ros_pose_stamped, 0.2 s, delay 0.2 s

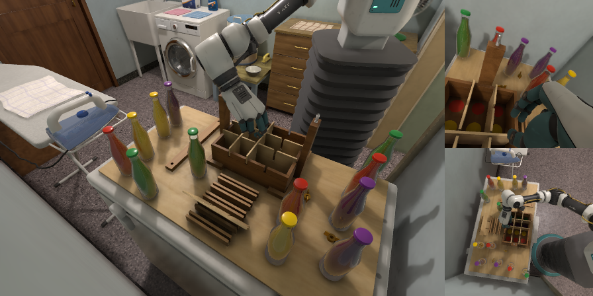R 447 -358 1038, -13 16 -98, 69 72 3, 17, tips 15 31 124, 24 62 125, 6 63 125, -10 39 65, -22 39 59. Base. Camera 922 -351 1425, -70 -15 -70, -18 98 -3
pose: {position: {x: 0.4469, y: -0.3578, z: 1.0380}, orientation: {x: -0.369, y: -0.923, z: -0.052, w: 0.090}}
gripper: {position: 0.0167}
thumb: {thumb_x: 0.0150, thumb_y: 0.0310, thumb_z: 0.1240}
index: {index_x: 0.0236, index_y: 0.0625, index_z: 0.1251}
middle: {middle_x: 0.0065, middle_y: 0.0629, middle_z: 0.1250}
ring: {ring_x: -0.0096, ring_y: 0.0393, ring_z: 0.0647}
little: {little_x: -0.0215, little_y: 0.0393, little_z: 0.0588}
base: {forward: 0.0000, left: 0.0000, turn_left: 0.000}

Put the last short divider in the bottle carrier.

pose: {position: {x: 0.4900, y: -0.3720, z: 1.0481}, orientation: {x: -0.506, y: -0.860, z: -0.046, w: 0.057}}
gripper: {position: 0.0172}
thumb: {thumb_x: 0.0149, thumb_y: 0.0309, thumb_z: 0.1239}
index: {index_x: 0.0236, index_y: 0.0624, index_z: 0.1251}
middle: {middle_x: 0.0064, middle_y: 0.0630, middle_z: 0.1248}
ring: {ring_x: -0.0096, ring_y: 0.0403, ring_z: 0.0653}
little: {little_x: -0.0213, little_y: 0.0393, little_z: 0.0591}
base: {forward: 0.0000, left: 0.0001, turn_left: 0.000}
